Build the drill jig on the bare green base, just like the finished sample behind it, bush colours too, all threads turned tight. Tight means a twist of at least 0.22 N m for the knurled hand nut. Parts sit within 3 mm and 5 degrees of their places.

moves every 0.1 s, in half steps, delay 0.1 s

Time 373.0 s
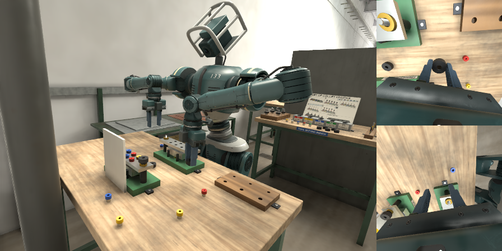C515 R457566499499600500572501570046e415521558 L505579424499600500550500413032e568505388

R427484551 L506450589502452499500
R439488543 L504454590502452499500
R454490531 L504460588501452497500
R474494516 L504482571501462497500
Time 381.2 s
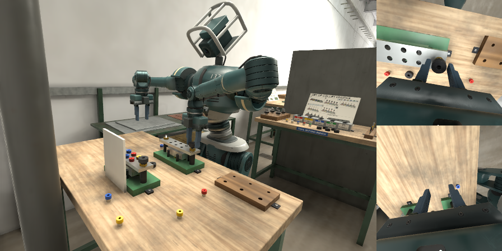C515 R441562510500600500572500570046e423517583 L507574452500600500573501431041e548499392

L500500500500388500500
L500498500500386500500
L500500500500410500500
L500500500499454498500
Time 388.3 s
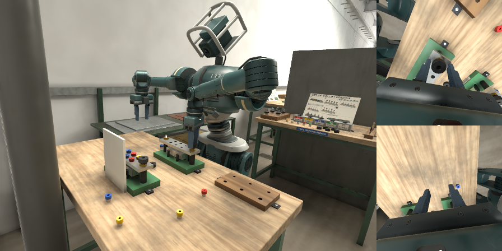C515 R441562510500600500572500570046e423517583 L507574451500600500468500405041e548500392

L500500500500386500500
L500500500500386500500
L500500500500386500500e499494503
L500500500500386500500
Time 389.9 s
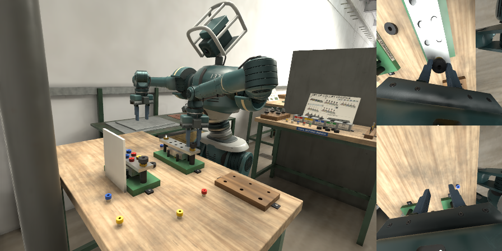C515 R441562510500600500572500570046e423517583 L507574452500600500596500527032e548500392

hold
L500500500500546500500
L500500500500592500500e500498500
L500500500500612500500
L500500500500614500500
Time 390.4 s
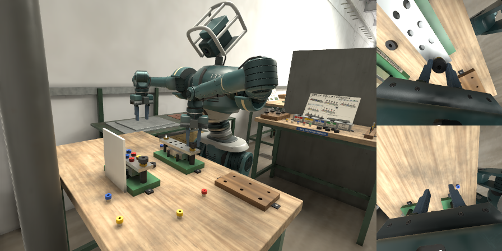C515 R441562510500600500572500570046e423517583 L507574452500600500599500485032e548500392

L500500500500614500500e500498500
L500500500500614500500
L500500500500614500500
L500500500500616500500
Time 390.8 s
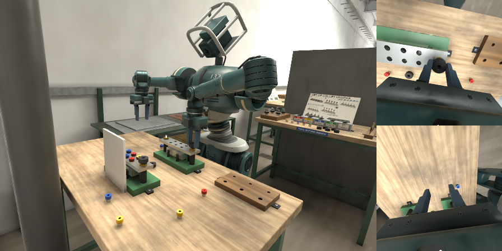C515 R441562510500600500572500570046e423517583 L507574452500600500556500417032e547500392

L502500499500614500500e500500500
L502500499500614500500
L502500499500614500500
L502500499500614500500e502498499
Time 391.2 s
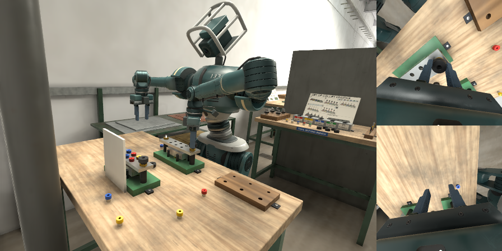C515 R441562510500600500572500570046e423517583 L507575452500600500478500403032e547500392

L500500500500614500500
L500500500502616499500
L499500498502616499500e504500499
L499500498500614500500
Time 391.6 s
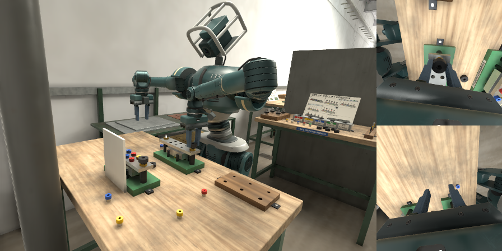C515 R441562510500600500572500570046e423517583 L507575452500600500413500451032e547501392

L499500498500614500500
L499500498500614500500e500500500
L499500498500614500500
L499500498500614500500
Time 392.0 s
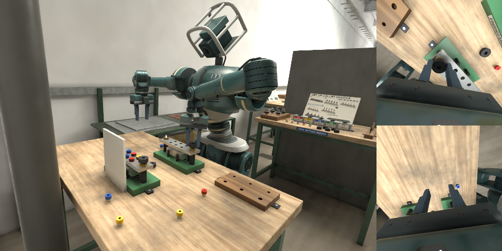C515 R441562510500600500572500570046e423517583 L507575452500600500405500530032e548501392

L499500498500614500500e500500500
L499500498500614500500
L499500498500614500500
L499500498500614500500e502498499
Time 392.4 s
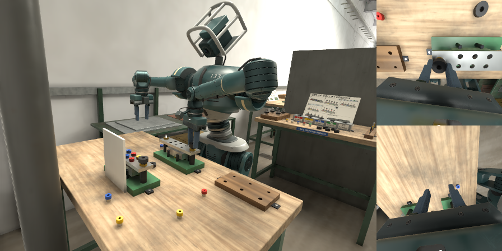C515 R441562510500600500572500570046e423517583 L507575452500600500457500590032e548501392

L500500500500614500500
L500500500500614500500
L500500500500614500500e500496500
L500500500500608500500
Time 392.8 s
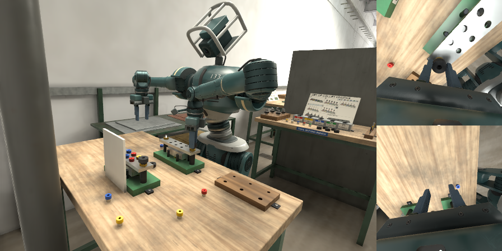C515 R441562510500600500572500570046e423517583 L507575452500600500537500593032e548501392

L500500500500570500500
hold
L500500500500504500500
hold
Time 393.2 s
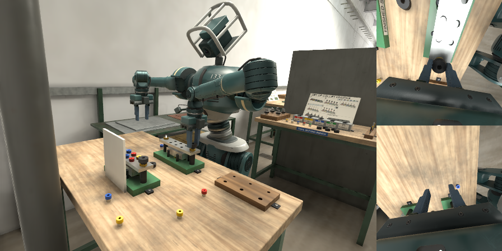C515 R441562510500600500572500570046e423517583 L507575452500600500571500570032e547501392

L500500500500500500510
L500500500500500500509
hold
hold
L500500500500492500500
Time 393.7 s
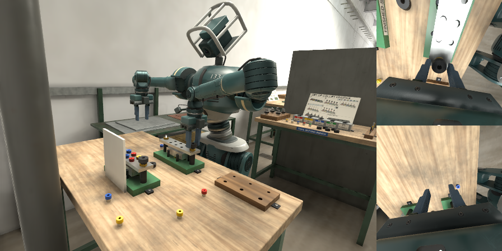C515 R441562510500600500572500570046e423517583 L507575452500600500571500570041e547501392

L500500500500454500500
L500500500500412500500
L500500500500390500500e500496500
L499500498500386500500
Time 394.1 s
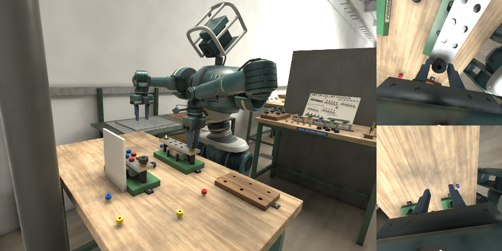C515 R441562510500600500572500570046e423517583 L507575452500600500546500589041e547501392

L499500498500386500500
L500500500500386500500e500498500
L500500500500386500500
L500500500500386500500
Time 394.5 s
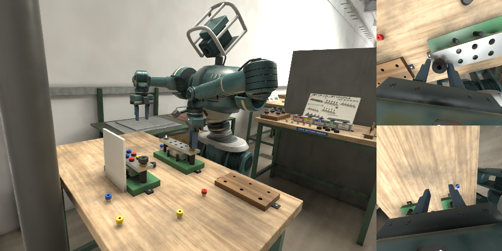C515 R441562510500600500572500570046e423517583 L507575451500600500466500594041e548501392

L500500500500386500500e502496499
L500500500500386500500
L500500500500386500500
L501500502500386500500
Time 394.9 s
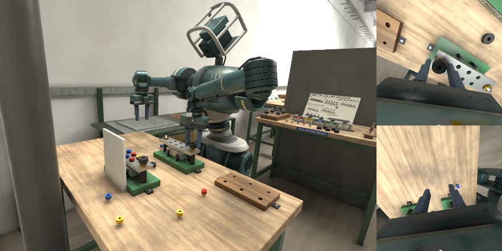C515 R441562510500600500572500570046e423517583 L507575451500600499408500539041e547500392

L502500499500386500500e502498499
L502500499500386500500
L500500500500386500500
L501500502500386500500e500498500
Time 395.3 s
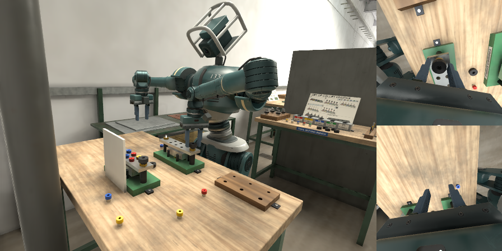C515 R441562510500600500572500570046e423517583 L507575451500600500409500459041e548501392

L500500500500386500500
L500500500500386500500
L500500500500386500500e500498500
L500500500500386500500
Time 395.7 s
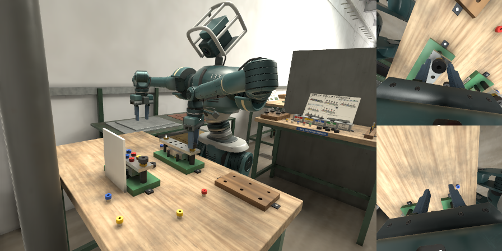C515 R441562510500600500572500570046e423517583 L507575452500600500469500405041e548501392

L501500502500386500500
L501500502500386500500e497496503
L498500501500386500500
L498500501500386500500
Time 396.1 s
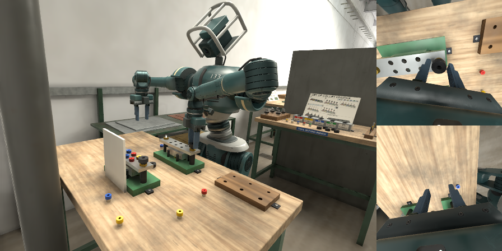C515 R441562510500600500572500570046e423517583 L507575452500600500548500412041e548500392

L500500500499386498500
L500500500499386498500e496496501
L500500500500386500500
L500500500500394500500
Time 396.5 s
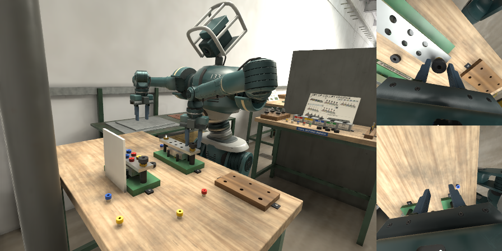C515 R441562510500600500572500570046e423517583 L507575452500600500597500476041e547500392

L500500500500432500500
L500500500500474500500
L500500500500496500500
L500500500500500500460
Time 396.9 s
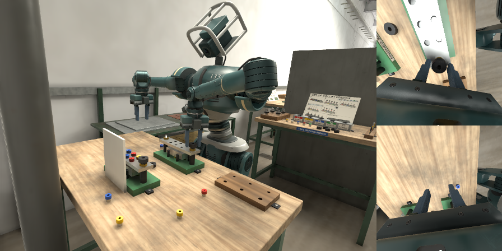C515 R441562510500600500572500570046e423517583 L507575452500600500596500526041e547501392

hold
hold
hold
hold
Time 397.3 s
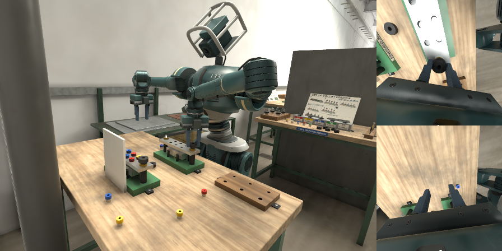C515 R441562510500600500572500570046e423517583 L507575452500600500596500527033e547501392

hold
L500500500500546500500e497496503
L500500500500592500500
L500500500500614500500
L500500500500614500500e500498500
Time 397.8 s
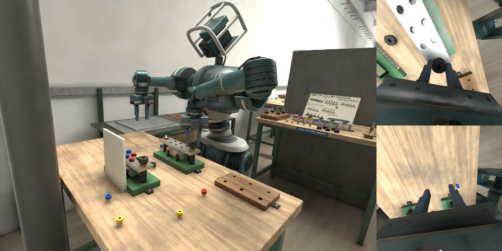C515 R441562510500600500572500570046e423517583 L507575452500600500600500495032e547500392

L500500500500614500500
L500500500500614500500
L502500499500614500500
L502500499500614500500e502500499
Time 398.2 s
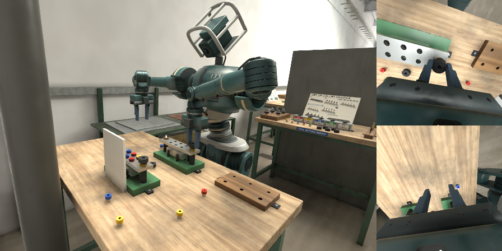C515 R441562510500600500572500570046e423517583 L507575452500600500564500423032e547501392

L502500499500614500500
L502500499500614500500e502496499
L502500499500614500500
L502500499500614500500
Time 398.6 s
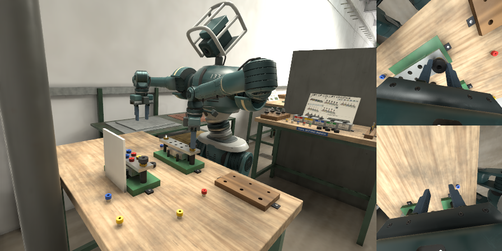C515 R441562510500600500572500570046e423517583 L507575452500600500488500401032e547501392

L502500499500616500500e502498499
L502500499500616500500
L502500499500614500500
L499500498500614500500
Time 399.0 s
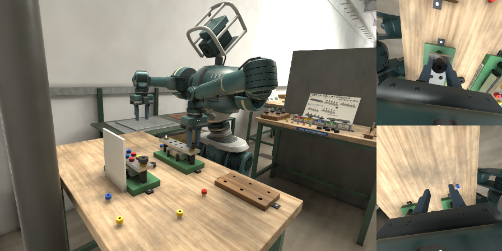C515 R441562510500600500572500570046e423517583 L507575452500600500418500442032e548501392

L499500498500614500500e500496500
L499500498500614500500
L499500498500614500500
L499500498500614500500
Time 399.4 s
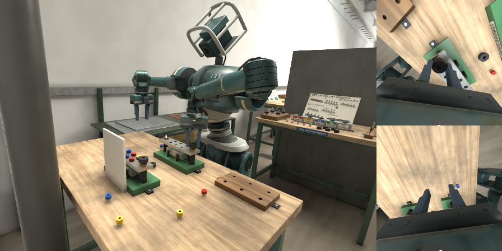C515 R441562510500600500572500570046e423517583 L507575452500600500402500521032e548501392

L499500498500614500500e502496499
L499500498500614500500
L500500500500614500500
L500500500500614500500
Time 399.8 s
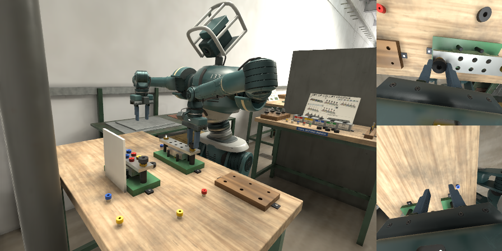C515 R441562510500600500572500570046e423517583 L507575452500600500449500586032e548501392

L500500500500614500500e498496501
L500500500500614500500
L500500500500616500500
L500500500500608500500
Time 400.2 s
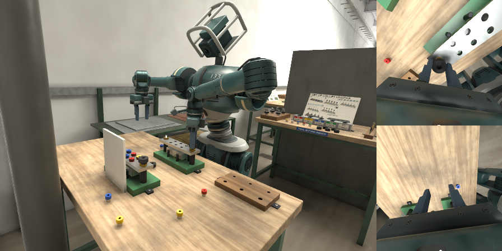C515 R441562510500600500572500570046e423517583 L507575452500600500528500596032e547501392

L500500500500568500500
L500500500500526500500
hold
hold
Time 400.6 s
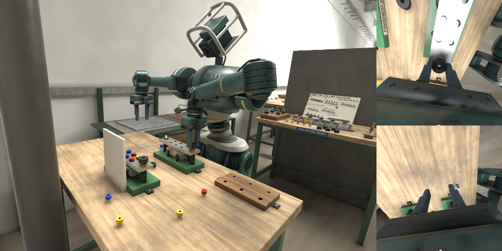C515 R441562510500600500572500570046e423517583 L507575452500600499571500570032e547502392

L500500500500500500510
L500500500500500500509
hold
hold
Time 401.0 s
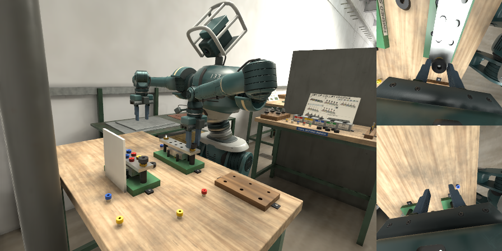C515 R441562510500600500572500570046e423517583 L507575452500600499572500570041e547502392

L500500500500492500500e499492503
L500500500500454500500e499492503
L500500500500414500500
L500500500500392500500
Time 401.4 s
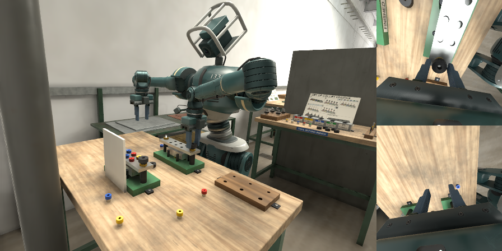C515 R441562510500600500572500570046e423517583 L507575452500600499562500578041e547501392

L500500500500386500500
L500500500500384500500e500498500
L500500500500386500500
L500500500500386500500
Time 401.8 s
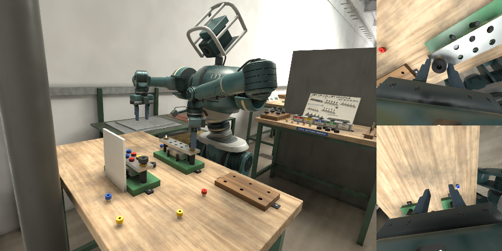C515 R441562510500600500572500570046e423517583 L507575452500600500486500599041e547501392

L500500500500386500500e502498499
L499500498500386500500
L500500500500386500500
L500500500500386500500e502498499
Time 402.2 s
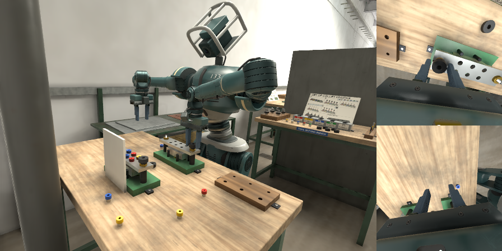C515 R441562510500600500572500570046e423517583 L507575451500600500418500558041e547501392

L502500499500386500500
L500500500500386500500
L501500502500386500500e498500501
L500500500500386500500
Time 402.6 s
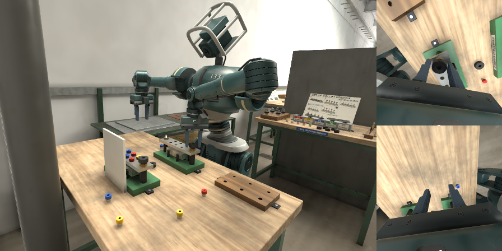C515 R441562510500600500572500570046e423517583 L507575451500600500402500479041e548501392

L500500500500386500500
L500500500500384500500e502496499
L500500500500386500500
L501500502500386500500
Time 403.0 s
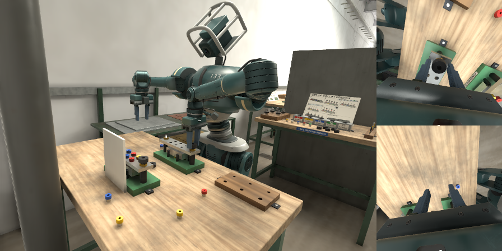C515 R441562510500600500572500570046e423517583 L507575451500600500449500414041e548501392

L501500502499386498500e496498501
L500500500499386498500
L500500500500386500500
L500500500500386500500
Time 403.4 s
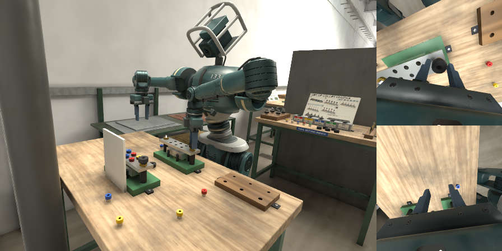C515 R441562510500600500572500570046e423517583 L507575452500600500529500404041e547501392

L500500500500386500500e500496500
L498500501500386500500
L498500501500386500500
L500500500499386498500e496498501
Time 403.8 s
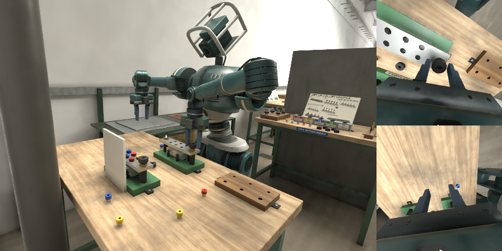C515 R441562510500600500572500570046e423517583 L507575452500600500590500456041e548501392

L500500500499392498500
L500500500500432500500
L500500500500474500500
hold
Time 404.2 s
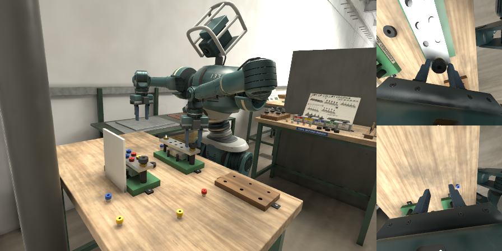C515 R441562510500600500572500570046e423517583 L507575452500600500597500524041e547501392

L500500500500500500460
hold
hold
hold
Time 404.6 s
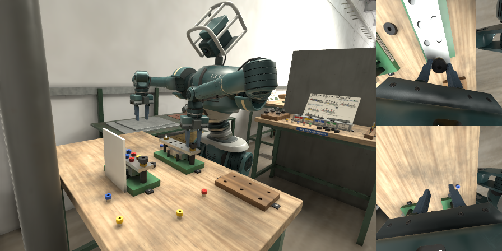C515 R441562510500600500572500570046e423517583 L507575452500600500596500526033e547501392

hold
hold
L500500500500544500500
L500500500500590500500
L500500500500610500500e500496500
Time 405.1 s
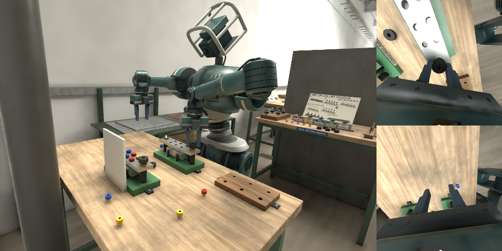C515 R441562510500600500572500570046e423517583 L507575452500600500600500506032e547501392

L500500500500610500500
L500500500500612500500
L500500500500612500500
L500500500500612500500e500496500
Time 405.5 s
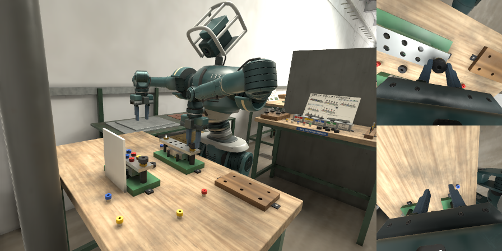C515 R441562510500600500572500570046e423517583 L507575452500600500574500432032e547501392

L500500500500610500500
L502500499500610500500
L502500499500612500500e502498499
L502500499500612500500
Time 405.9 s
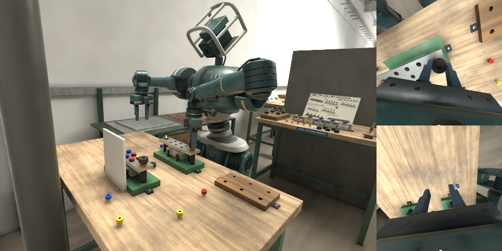C515 R441562510500600500572500570046e423517583 L507575452500600500503500400032e547501392

L500500500500612500500
L500500500502610499500
L500500500502610499500e502498499
L500500500500612500500
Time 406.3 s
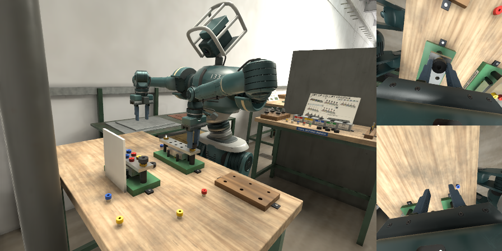C515 R441562510500600500572500570046e423517583 L507575452500600500430500428032e547501392

L500500500500612500500
L500500500502612499500e502498499
L500500500502612499500
L500500500500614500500
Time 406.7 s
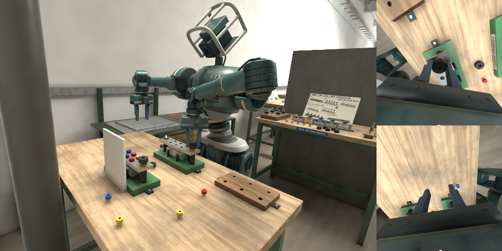C515 R441562510500600500572500570046e423517583 L507575451500600500400500500033e547501392

L500500500500606500500
L500500500500570500500
hold
L500500500500506500500
